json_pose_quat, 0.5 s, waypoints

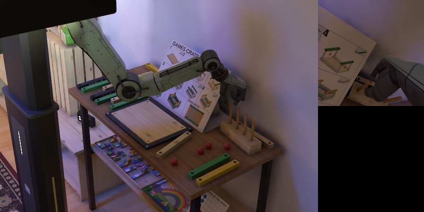R 670 -289 153, 0 0 -100, 96 -28 0, 12, tips 19 34 149, 20 79 150, 8 52 90, -13 48 79. Base. Camera -715 -1615 1289, 51 68 -52, 80 -60 0
{"arm": {"position": [0.670, -0.289, 0.153], "rotation": [0.001, -0.799, -0.601, 0.002], "gripper": 0.012, "thumb": [0.019, 0.034, 0.149], "index": [0.020, 0.079, 0.150], "middle": [0.008, 0.052, 0.090], "ring": [-0.013, 0.048, 0.079]}, "base": [0.000, 0.000, 0.000]}

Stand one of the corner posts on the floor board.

{"arm": {"position": [0.671, -0.289, 0.143], "rotation": [-0.001, -0.799, -0.601, 0.001], "thumb": [0.019, 0.035, 0.149], "middle": [0.008, 0.053, 0.089]}}
